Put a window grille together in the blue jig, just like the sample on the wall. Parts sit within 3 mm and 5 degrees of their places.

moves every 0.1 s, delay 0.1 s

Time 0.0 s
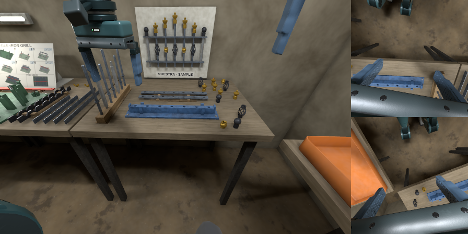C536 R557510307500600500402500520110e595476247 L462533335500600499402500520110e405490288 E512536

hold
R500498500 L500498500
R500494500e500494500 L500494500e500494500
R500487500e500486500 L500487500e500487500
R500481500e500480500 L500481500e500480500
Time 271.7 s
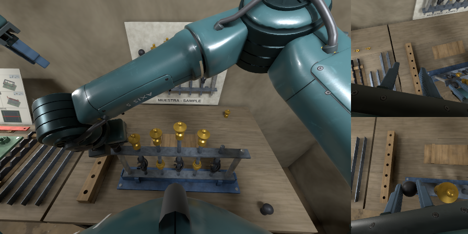C543 R456580310489588546597500524030e531508301 L406537344518591538590501456044e373520261 E500543

hold
hold
hold
hold
hold
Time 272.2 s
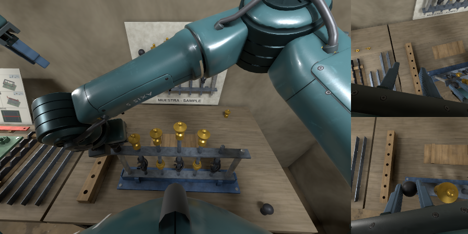C543 R456580310489588546597499524030e531508301 L406537344518591538590501456044e373520260 E500543

R500500500500500500510
hold
hold
hold
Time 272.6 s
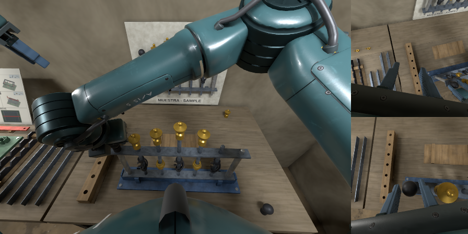C543 R457580310489588546597499524040e531508301 L406537344518591538590501456044e373520260 E500543

R501498498
R502493492
R505486486
R509477481
R515469485
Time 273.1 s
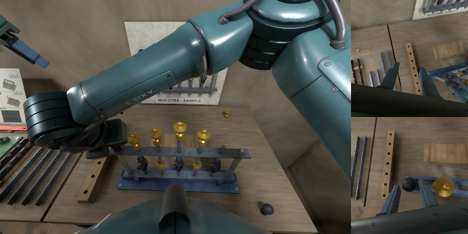C543 R458576305489588546597500524040e533504300 L406537344518591538590501456044e373520260 E500543

R524465501501501500500
R530464517502500501500
R534465525502500501500
R536469528503500500500
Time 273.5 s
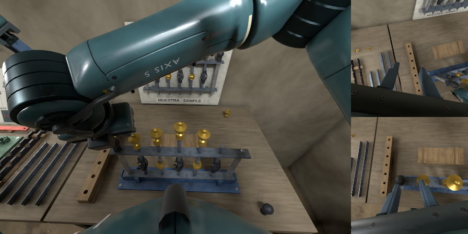C543 R469561307488587548597500524040e548497300 L406537344518591538590501456044e373520260 E500543

R537475529503500500500
R540484531503500500500
R542497533503500501500
R541509533503500501500
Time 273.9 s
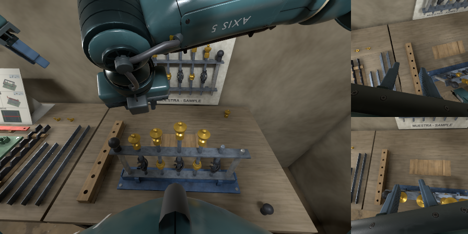C543 R485552320487585552597500524040e568497301 L406537344518591538590501456044e373520260 E500543

R539519531
R538524530502501500500
R538527530503501500500e535517497
R538528529503500500500
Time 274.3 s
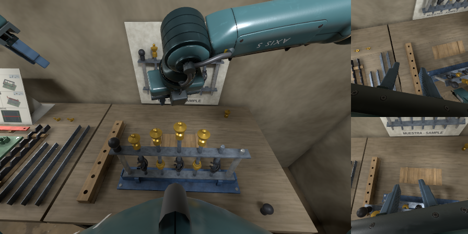C543 R501560333487583554597500523040e584505301 L406537344518591538590501456044e373520260 E500543

R537528528503500501500
R537529529503500501500
R537528529
R537528529502500500500
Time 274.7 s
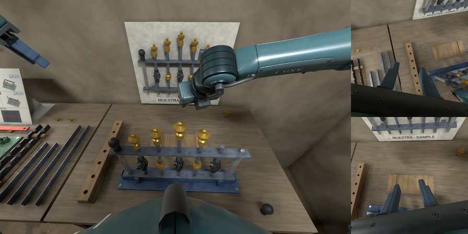C543 R517572346486580558597500524040e598514298 L406537344518591538590501456044e373520260 E500543

R537528529503500500500e524519490
R537528528503500501500e520517490
R537528529503500501500
R537528529503500501500
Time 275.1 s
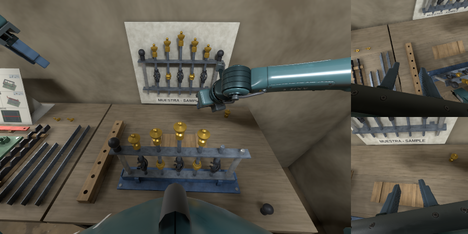C543 R532584358485578560597500524040e607523294 L406537344518591538590501456044e373520260 E500543

R537528528503500500500
R537527528503500500500
R537527528502500501500e508515495
R538528529502500501500e505514497
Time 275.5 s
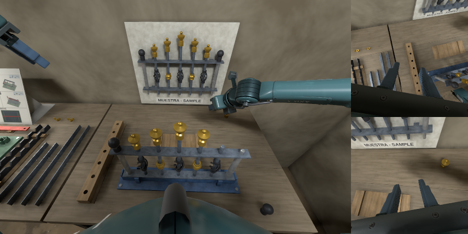C543 R548596370485576564597500524040e612530291 L406537344518591538590501456044e373520260 E500543

R536527529503500501500e501512500
R536528529503500500500
R536526528503500500500
R535526527503500501500
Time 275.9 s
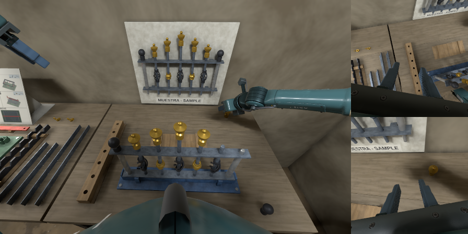C543 R564608383484573566597500524040e611536292 L406537344518591538590501456044e373520260 E500543

R531523525503500501500
R525518520
R518513514501500500500e494512505
R512508509
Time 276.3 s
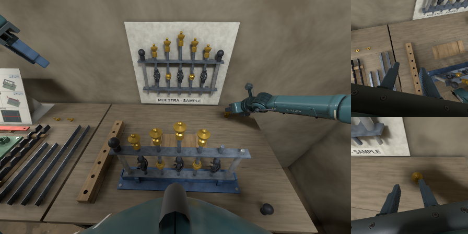C543 R576617392483571568597500524040e608541295 L406537344518591538590501456044e373520260 E500543

R506504505501501500500
R501500502
hold
hold
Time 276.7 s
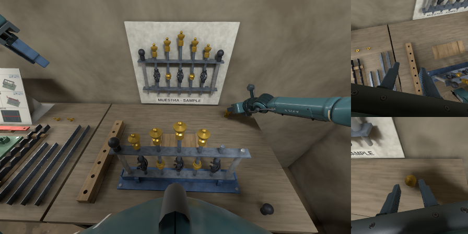C543 R578618394484571569597500523040e608542295 L406537344518591538590501456044e373520260 E500543

R499505505500500500511
R498510510
R497515513
R497516514
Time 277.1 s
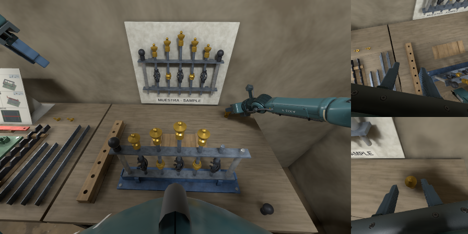C543 R577621397484571569597500523051e604545297 L406537344518591538590501456044e373520260 E500543

R497515512
R498513510
R498511508
R498510506
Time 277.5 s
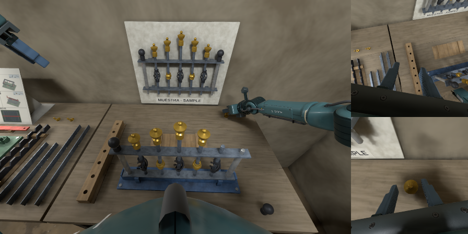C543 R576627401484571569597500523051e598552300 L406537344518591538590501456044e373520260 E500543

R500506503
hold
R500500500
hold
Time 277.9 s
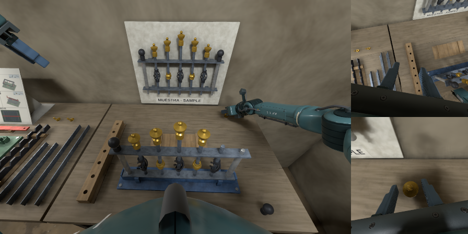C543 R576630403484571569597500523051e597554300 L406537344518591538590501456044e373520260 E500543

R500500500500499500460
R500499500500499500460
R501500500500500500460
R500500500500500500463
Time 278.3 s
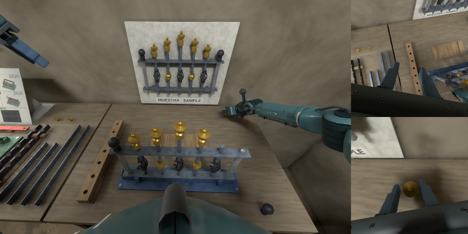C543 R576629403483571569597500524033e597555300 L406537344518591538590501456044e373520260 E500543

hold
hold
R500499500
R500492500
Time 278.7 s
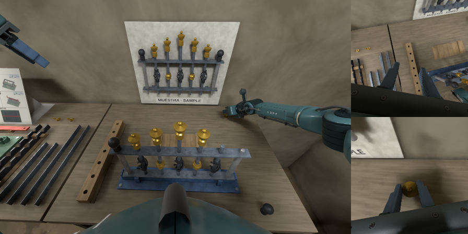C543 R576629402483571569597500524032e597555300 L406537344518591538590501456044e373520260 E500543

R500481499
R497470493500497500500
R494466482500493500500
R490468469500488500500e532472479
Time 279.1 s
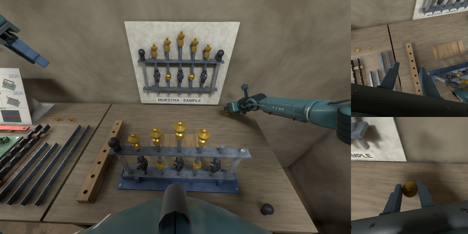C543 R575619399480571568596500528032e604546298 L406537344518591538590501456044e373520260 E500543

R486471458500484500500e535477473
R483473453499481501500e534484469
R483473451499480501500
R483472452500480501500
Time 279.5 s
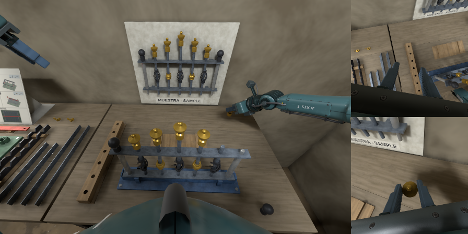C543 R569607381464571561586500551032e618539285 L406537344518591538590501456044e373520260 E500543

R483473452500480500500
R483473452500480500500
R483472451500481501500
R483472451500481501500
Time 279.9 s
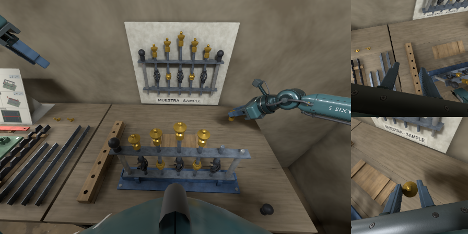C543 R562596360449571549569500573032e627537272 L406537344518591538590501456044e373521260 E500543

R484472451500480500500
R484472451499480500500
R484472451499480501500
R484472450500480501500
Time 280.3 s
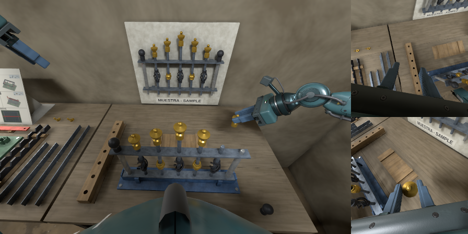C543 R556585340438571532546500589032e632536261 L406537344518591538590501456044e373521260 E500543

R485472450500480501500
R485472451500480501500
R485472452500481501500
R487475457500483500500
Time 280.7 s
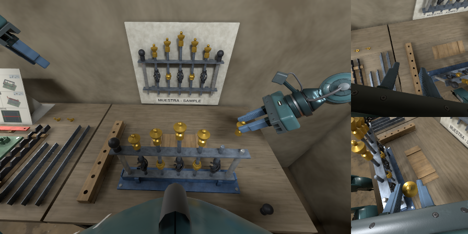C543 R550573319431571515520499598032e634536252 L406537344518591538590501456044e373521260 E500543

R490478463499485500500
R492484472499489501500
R495489482500492501500
R497494491
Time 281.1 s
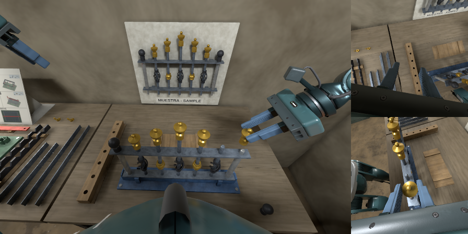C543 R547567307429571503504500600032e635535250 L406537344518591538590501456044e373521260 E500543

hold
hold
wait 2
R492499500
R482499500e496493513
